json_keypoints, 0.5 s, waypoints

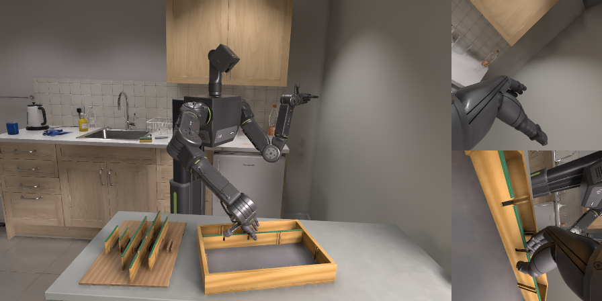R 472 -381 49, 36 41 -83, -77 64 -2, 17, tips 13 25 104, 17 54 105, 4 54 106, -11 55 102, -23 56 92. L 399 476 482, 77 63 3, 63 -77 0, 81, tips 13 10 103, 18 -89 104, 3 -90 105, -11 -90 102, -24 -88 86. Base. Camera 857 -1222 578, -50 83 -24, 85 52 3
{"right": {"points": [428.1, -430.8, 148.9, 485.9, -393.0, 49.1, 457.7, -369.5, 48.4], "thumb": [13.1, 24.8, 104.2], "index": [17.3, 54.0, 105.0], "middle": [3.7, 54.3, 105.8], "ring": [-10.7, 54.8, 101.8], "little": [-23.2, 56.3, 91.7]}, "left": {"points": [306.0, 400.0, 478.8, 430.7, 436.8, 482.3, 367.1, 514.8, 482.5], "thumb": [12.7, 10.4, 103.3], "index": [17.7, -89.0, 104.3], "middle": [3.4, -89.5, 105.2], "ring": [-10.5, -90.1, 102.1], "little": [-23.6, -87.9, 85.7]}, "base": [0.0, 0.0, 0.000]}

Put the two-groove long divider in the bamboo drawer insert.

{"right": {"points": [379.9, -448.5, 214.6, 448.2, -458.6, 114.7, 432.8, -425.7, 107.7], "thumb": [13.0, 24.6, 104.2], "index": [17.2, 54.0, 105.0], "middle": [3.7, 54.4, 105.8], "little": [-23.2, 55.9, 91.7]}, "left": {"points": [305.3, 400.3, 479.0, 430.1, 437.1, 482.5, 366.5, 515.1, 482.6]}, "base": [0.0, 0.1, 0.000]}
